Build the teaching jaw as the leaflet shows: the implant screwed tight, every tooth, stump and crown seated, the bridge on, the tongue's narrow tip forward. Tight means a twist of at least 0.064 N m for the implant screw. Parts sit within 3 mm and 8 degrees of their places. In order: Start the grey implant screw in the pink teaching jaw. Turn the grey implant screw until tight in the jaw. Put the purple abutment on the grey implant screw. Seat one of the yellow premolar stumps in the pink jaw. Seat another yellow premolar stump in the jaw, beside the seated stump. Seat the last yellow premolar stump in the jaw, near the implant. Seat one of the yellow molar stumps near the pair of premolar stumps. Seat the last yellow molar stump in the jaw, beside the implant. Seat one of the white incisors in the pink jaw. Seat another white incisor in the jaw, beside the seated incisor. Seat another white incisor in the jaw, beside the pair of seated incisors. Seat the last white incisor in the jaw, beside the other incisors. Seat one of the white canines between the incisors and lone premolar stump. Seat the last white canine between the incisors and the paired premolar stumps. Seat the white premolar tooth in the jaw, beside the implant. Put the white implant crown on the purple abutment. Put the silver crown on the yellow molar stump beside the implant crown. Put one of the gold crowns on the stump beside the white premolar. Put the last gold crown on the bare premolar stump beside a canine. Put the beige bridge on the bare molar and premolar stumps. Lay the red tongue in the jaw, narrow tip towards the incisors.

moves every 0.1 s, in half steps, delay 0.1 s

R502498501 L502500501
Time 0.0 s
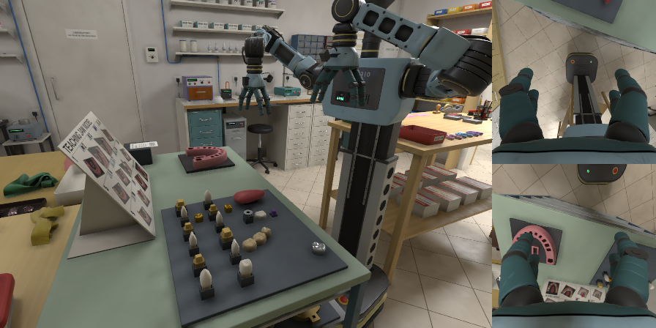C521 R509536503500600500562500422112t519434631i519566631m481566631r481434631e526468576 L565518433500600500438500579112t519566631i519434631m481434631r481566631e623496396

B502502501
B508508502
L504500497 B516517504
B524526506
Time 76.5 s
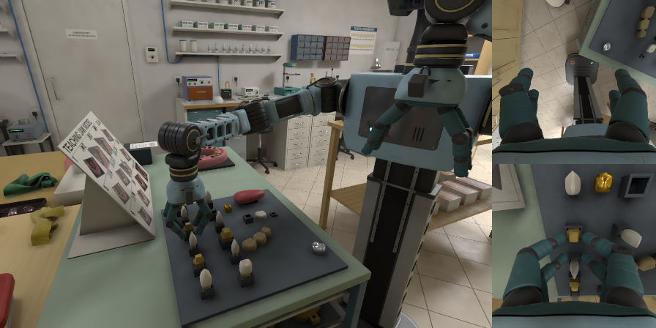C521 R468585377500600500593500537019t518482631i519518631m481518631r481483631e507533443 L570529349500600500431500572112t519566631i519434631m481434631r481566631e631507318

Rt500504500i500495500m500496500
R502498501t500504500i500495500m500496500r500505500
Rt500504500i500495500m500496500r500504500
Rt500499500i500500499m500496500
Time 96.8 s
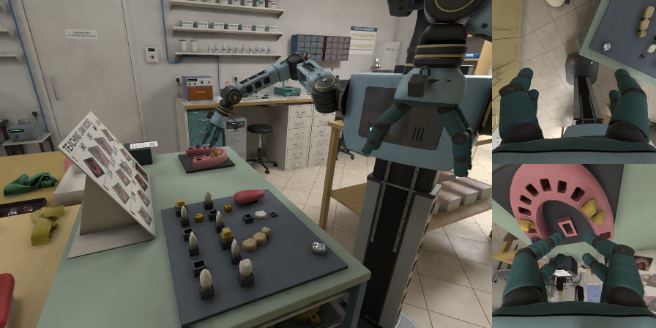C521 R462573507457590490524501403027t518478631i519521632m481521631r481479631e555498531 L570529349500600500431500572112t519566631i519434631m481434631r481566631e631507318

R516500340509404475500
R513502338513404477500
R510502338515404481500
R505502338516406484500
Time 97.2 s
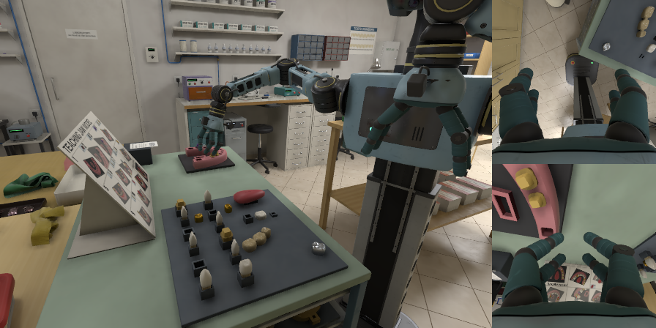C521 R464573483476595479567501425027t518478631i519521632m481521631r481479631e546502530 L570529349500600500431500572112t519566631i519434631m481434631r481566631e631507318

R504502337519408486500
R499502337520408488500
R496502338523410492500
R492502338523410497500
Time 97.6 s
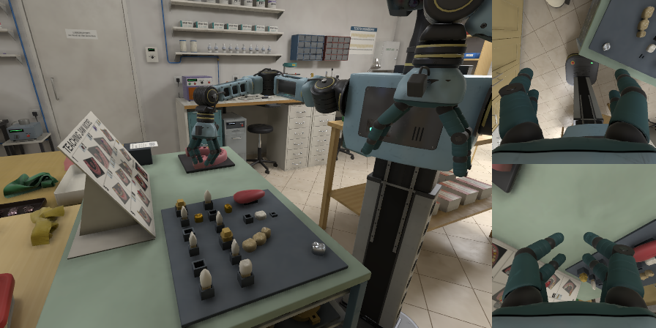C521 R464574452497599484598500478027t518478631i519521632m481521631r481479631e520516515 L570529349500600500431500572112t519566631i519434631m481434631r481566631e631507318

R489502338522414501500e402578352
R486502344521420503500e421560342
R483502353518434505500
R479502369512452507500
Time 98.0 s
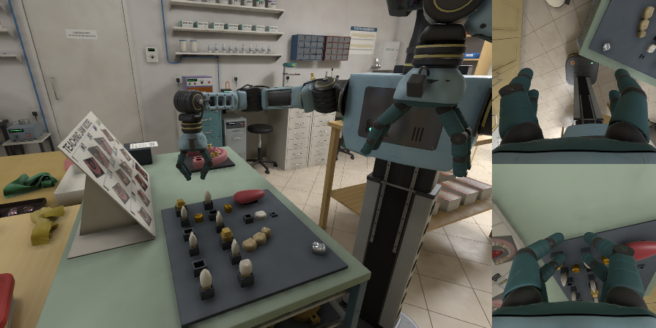C521 R462575429502600495598499521027t518478631i519521632m481521631r481479631e508527496 L570529349500600500431500572112t519566631i519434631m481434631r481566631e631507318

R480504388508472507500
R480506409504486505500
R483508431
R486510451500498504500
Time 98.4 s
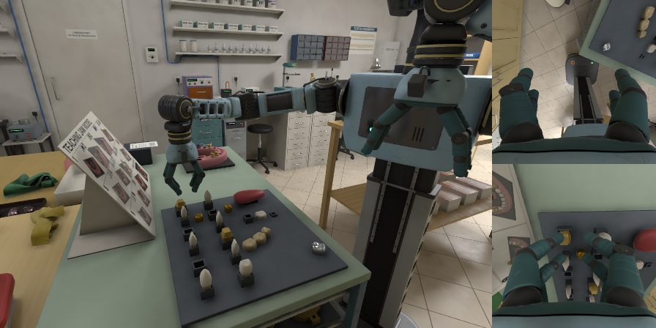C521 R458576410502600501593498538027t518478631i519521632m481521631r481479631e502530474 L570529349500600500431500572112t519566631i519434631m481434631r481566631e631507318

R490510472
R495506488
hold
R500498500
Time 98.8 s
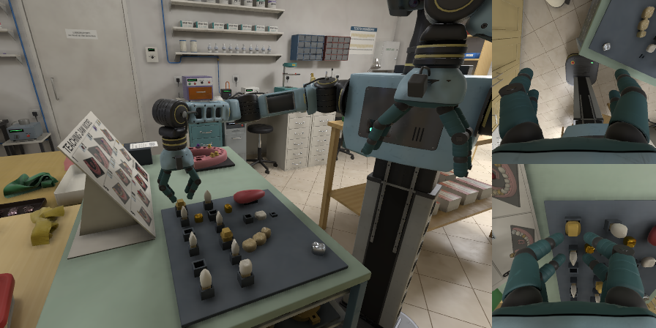C521 R456577405500600501592499538027t518478631i519521632m481521631r481479631e502530466 L570529349500600500431500572112t519566631i519434631m481434631r481566631e631507318

hold
hold
R503510499t500498500i500502500m500502500r500498500
R503522499
R502532501m500502500
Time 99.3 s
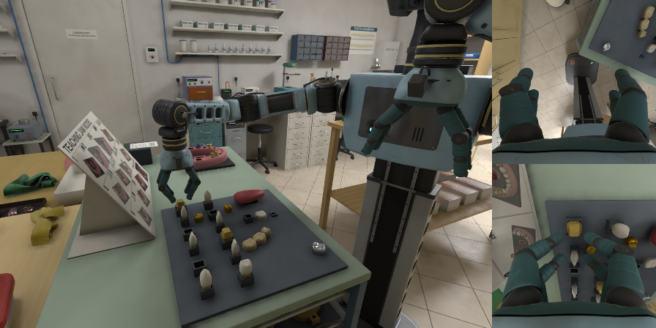C521 R456579405500600500592500538029t518477631i519523632m481522631r481477631e502531466 L570529349500600500431500572112t519566631i519434631m481434631r481566631e631507318

R502534501
R503530502
R504524500
R504514500
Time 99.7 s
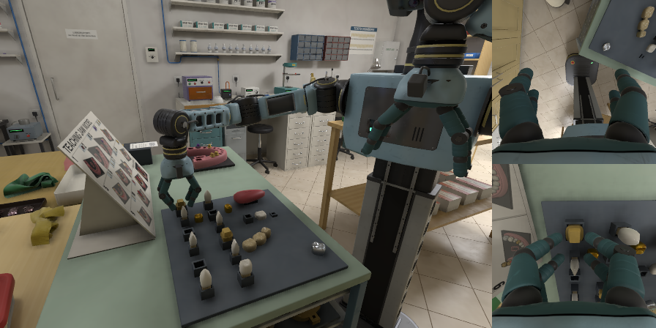C521 R456584405500600500592500538031t518476631i519523632m481523631r481477631e503532466 L570529349500600500431500572112t519566631i519434631m481434631r481566631e631507318

hold
hold
hold
Rt500506500i500493499m500494500r500506500
Rt500512500i500487499m500488500r500512500
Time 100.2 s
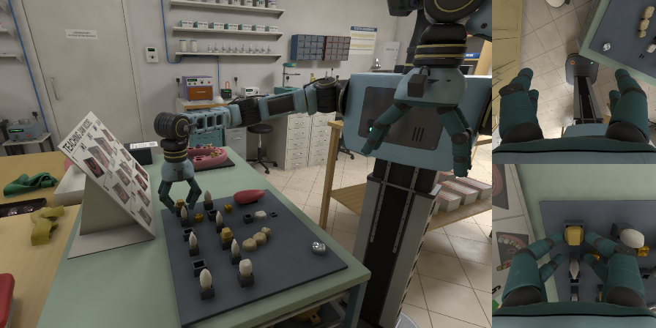C521 R456585405500600500592500538028t518478631i519522631m481522631r481478631e503533466 L570529349500600500431500572112t519566631i519434631m481434631r481566631e631507318

R503498502t500512500m500488500r500512500
Rt500504498i500494498m500494498r500505498
Rt500505497i500490496m500493497r500507497
Rt500506496i500487494m500492496r500507496
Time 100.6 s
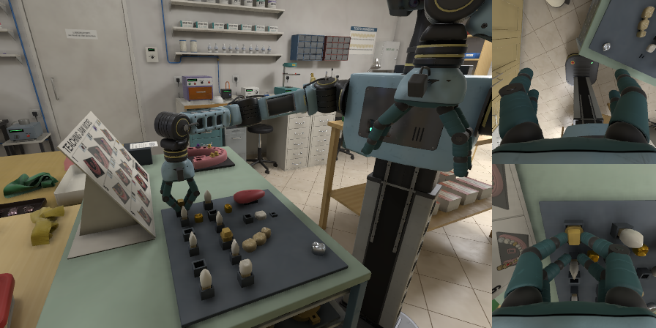C521 R456585405500600500592500538015t518484631i519515631m481511630r481489630e503533466 L570529349500600500431500572112t519566631i519434631m481434631r481566631e631507318

Rt500508497i500487495r500507497
Ri500488496
hold
hold
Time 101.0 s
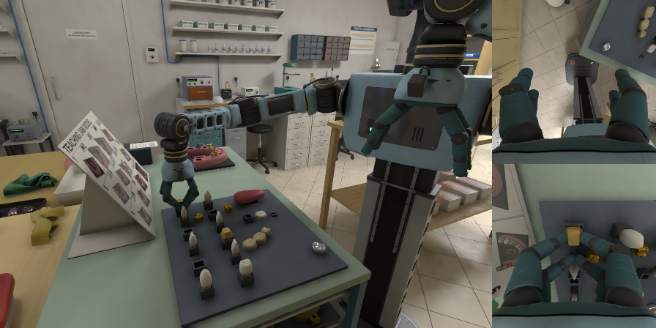C521 R456585405500600500592500538014t518485630i519515631m481507628r481493628e503533466 L570529349500600500431500572112t519566631i519434631m481434631r481566631e631507318

hold
R502490501
R502480501
R502466501
R504454500
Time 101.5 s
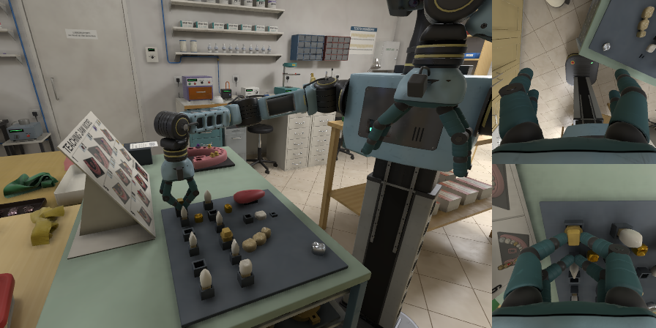C521 R456584405500600500592500538013t518485630i519515631m481507628r481493628e503533466 L570529349500600500431500572112t519566631i519434631m481434631r481566631e631507318

R503442502
R504436509
R500444537500504500500
R500460566500512500500
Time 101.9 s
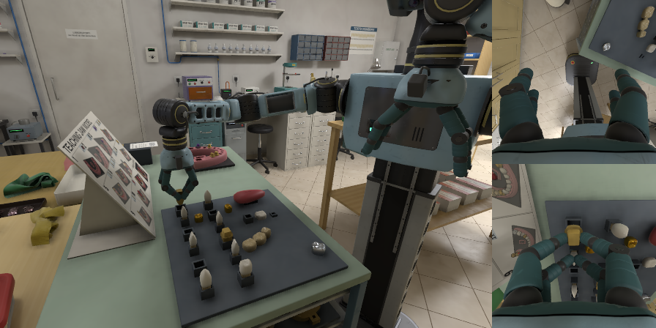C521 R456575406500600500592500538013t518485630i519515631m481507628r481493628e502529468 L570529349500600500431500572112t519566631i519434631m481434631r481566631e631507318

R496476594500528500500
R494486613500546500500
R491492628501566498500
R488494637501580498500
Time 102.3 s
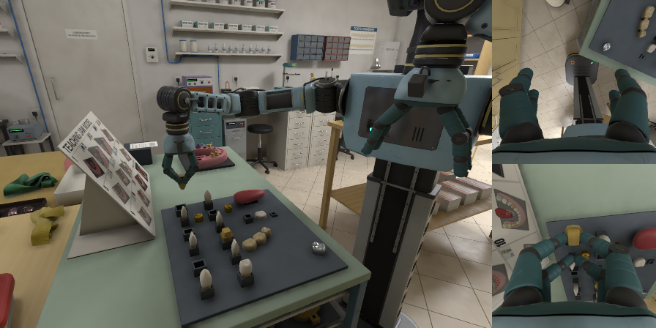C521 R455571419499600500597501525013t518485630i519515631m481507628r481493628e503528479 L570529349500600500431500572112t519566631i519434631m481434631r481566631e631507318

R485496647501592498500
R485498654501596498500
R486498657500596500500
R488498658500596500500
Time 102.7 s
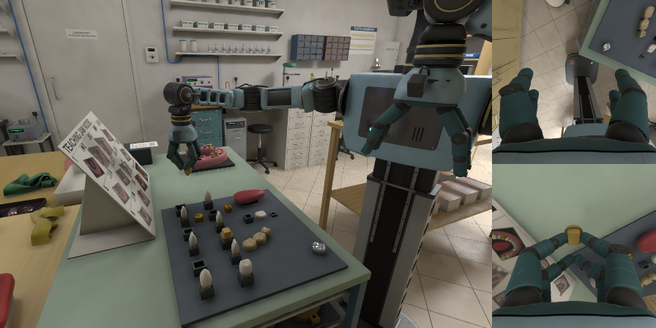C521 R452570446500600500595500469013t518485630i519515631m481507628r481493628e510524500 L570529349500600500431500572112t519566631i519434631m481434631r481566631e631507318

R488498653500592500500
R490498650501588498500
R492500638503574499500
R495504623503560499500t500507498i500487495
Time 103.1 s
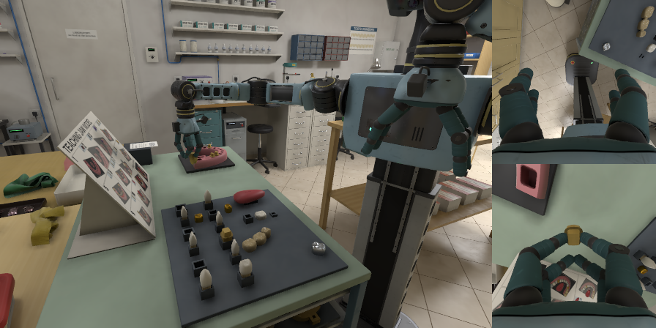C521 R450570469500600499570500429013t518485630i519515631m481507628r481493628e515520509 L570529349500600500431500572112t519566631i519434631m481434631r481566631e631507318

R498508602502540501500
R500510582500524500500
R502512558
R501514539
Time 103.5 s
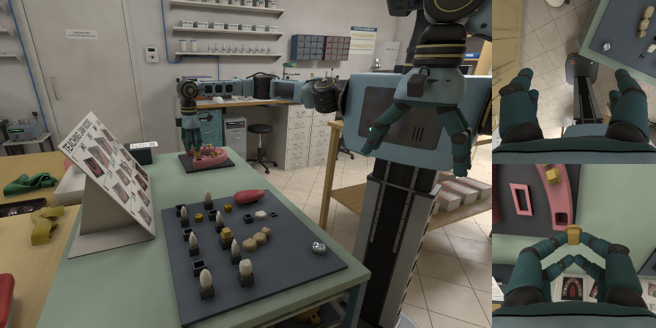C521 R449572489500600500547500411013t518485631i519514631m481507628r481493628e521516516 L570529349500600500431500572112t519566631i519434631m481434631r481566631e631507318

R503512520502500501500
hold
R503500502
hold
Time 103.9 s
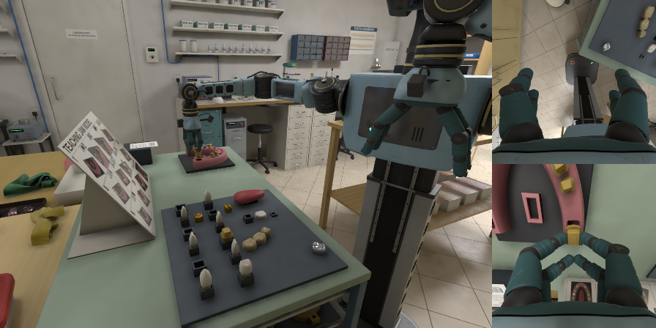C521 R449574493500600500546500411013t518485631i519514631m481507628r481493628e522515516 L570529349500600500431500572112t519566631i519434631m481434631r481566631e631507318

hold
R504504500
R504512500
R504520500
R504526500
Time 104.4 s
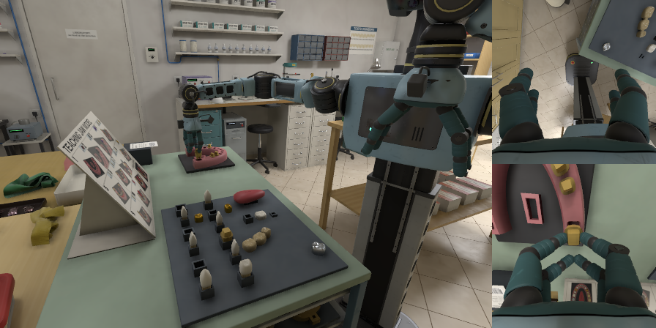C521 R449576493500600500546500411013t518485631i519514631m481507628r481493628e522515517 L570529349500600500431500572112t519566631i519434631m481434631r481566631e631507318

R503530499
R503530499
R503524499
R503518499
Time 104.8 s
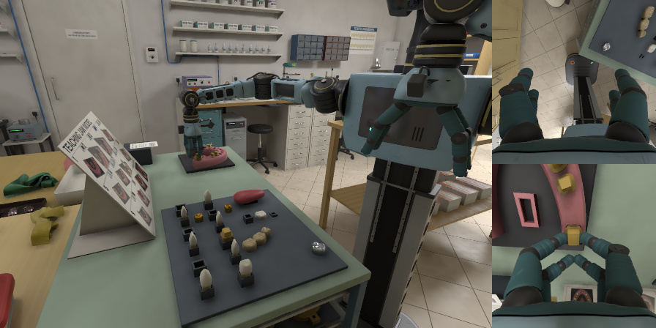C521 R449581493500600500546500411013t518485631i519514631m481507628r481493628e522516516 L570529349500600500431500572112t519566631i519434631m481434631r481566631e631507318

hold
hold
hold
hold
Rt500503500i500493498m500499500r500501500
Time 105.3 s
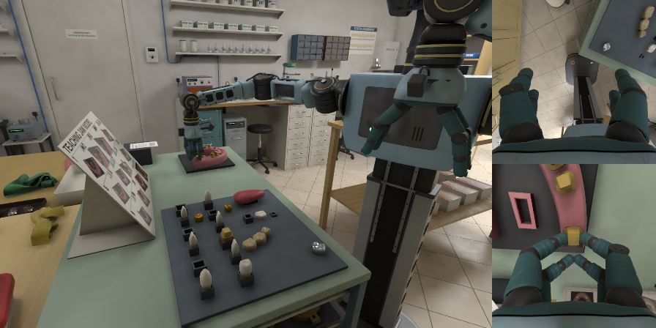C521 R449583493500600500546500411013t518485631i519514631m481507628r481493628e521516516 L570529349500600500431500572112t519566631i519434631m481434631r481566631e631507318

Rt500501500i500501500m500499500r500499500
Rt500498500i500502500m500502500r500498500
Rt500496499i500504500m500504500r500496500
Rt500492499i500508499m500511501r500490501
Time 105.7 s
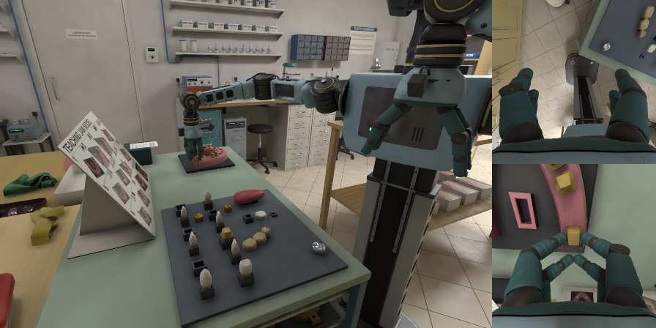C521 R449583493500600500546500411016t518484631i519516631m481507628r481492628e521516516 L570529349500600500431500572112t519566631i519434631m481434631r481566631e631507318

Rt500494500i500507500m500512502r500488502
Rm500511502r500490502
Rm500507502r500493502
R503490499m500505501
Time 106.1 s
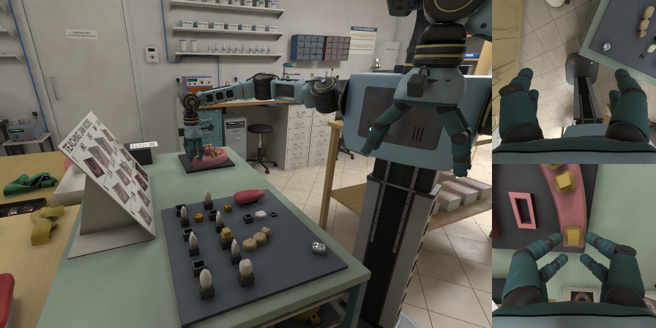C521 R449583493500600500546500411030t518477631i519523631m481519630r481481629e521516516 L570529349500600500431500572112t519566631i519434631m481434631r481566631e631507318

R503476499r500497501
R511464488
R527460467
R547466439499494502500
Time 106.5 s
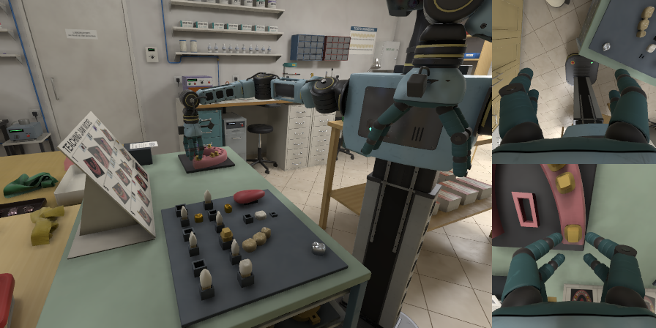C521 R449580492500600500546500411031t518476631i519524631m481523631r481477631e522516516 L570529349500600500431500572112t519566631i519434631m481434631r481566631e631507318

R565474412498486503500
R576484391495472504500e514492512
R583490375494458506500e508498507
R584494366491446509500e498506499
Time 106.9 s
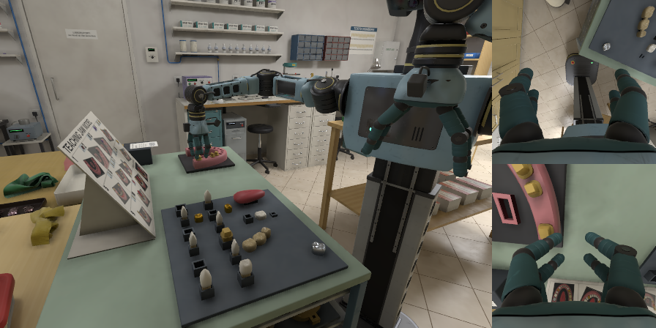C521 R459575477497600499554501416031t518476631i519524631m481523631r481477631e525513519 L570529349500600500431500572112t519566631i519434631m481434631r481566631e631507318

R582496360488438509500
R577496357486434508500
R573496356484432507500
R569496355485432506500
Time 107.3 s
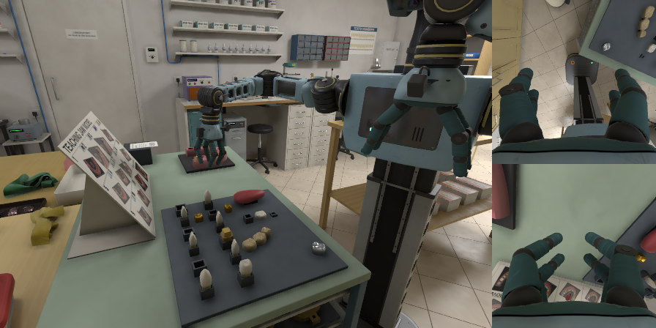C521 R471575457493600493577501436031t518476631i519524631m481523631r481477631e524514519 L570529349500600500431500572112t519566631i519434631m481434631r481566631e631507318

R564498352484432505500
R560498350484432505500
R555496348482432504500
R549496346483430502500
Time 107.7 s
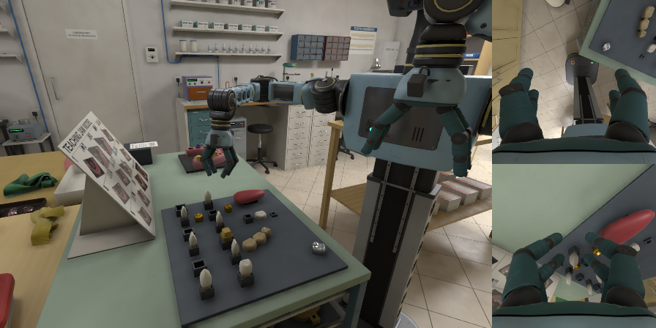C521 R482574429495598482597500475031t518476631i519524631m481523631r481477631e514522508 L570529349500600500431500572112t519566631i519434631m481434631r481566631e631507318

R543496345481430501500e446550395
R535496346482432499500e451546381
R530498347482438499500e460538375
R523500355485448498500e470534373
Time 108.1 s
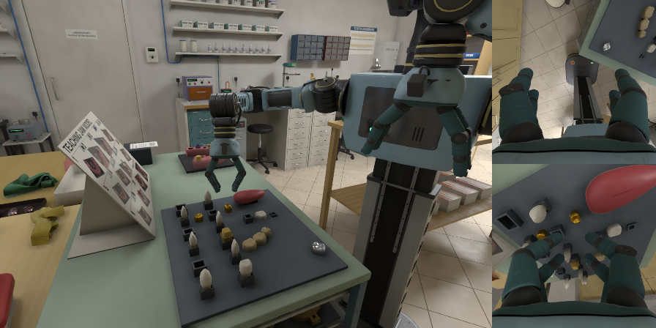C521 R488574406503596473599499510031t518476631i519524631m481523631r481477631e507528494 L570529349500600500431500572112t519566631i519434631m481434631r481566631e631507318

R517500367489462499500e479524376
R510502387493476501500
R507504405496486500500
R504508427
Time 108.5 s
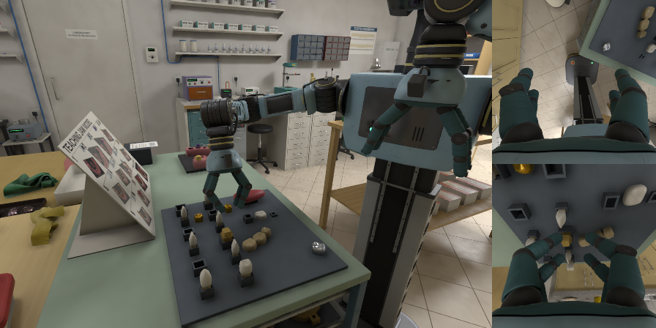C521 R491574383513594470594499535031t518476631i519524631m481523631r481477631e503533474 L570529349500600500431500572112t519566631i519434631m481434631r481566631e631507318

R502510446
R502510467
hold
hold
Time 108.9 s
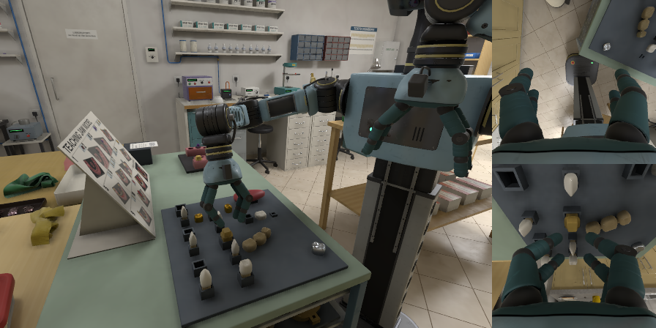C521 R492576372514594469592499538031t518476631i519524631m481523631r481477631e503534463 L570529349500600500431500572112t519566631i519434631m481434631r481566631e631507318

hold
R501498503499500502500
hold
hold
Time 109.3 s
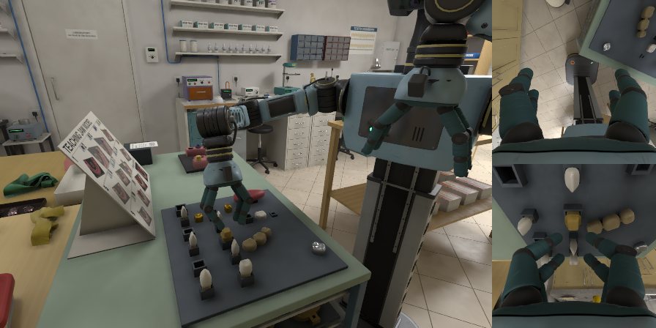C521 R492576372513594469593500538031t518476631i519524631m481523631r481477631e503534463 L570529349500600500431500572112t519566631i519434631m481434631r481566631e631507318

R502510501
R502522501
R500532500
R500536500
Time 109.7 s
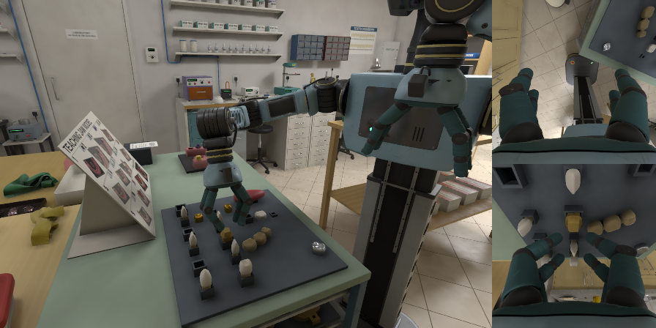C521 R492577372513594468592500538031t518476631i519524631m481523631r481477631e503535463 L570529349500600500431500572112t519566631i519434631m481434631r481566631e631507318

R502532501
R503524502
R503512502
hold
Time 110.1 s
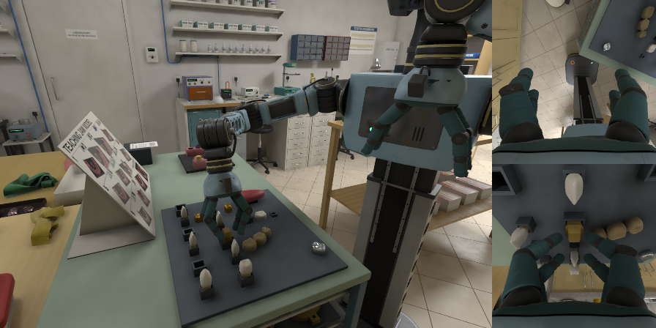C521 R491583372513594468593500538031t518476631i519524631m481523631r481477631e504537463 L570529349500600500431500572112t519566631i519434631m481434631r481566631e631507318

R502500501
hold
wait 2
Rt500511500i500488500m500489500r500512500
hold
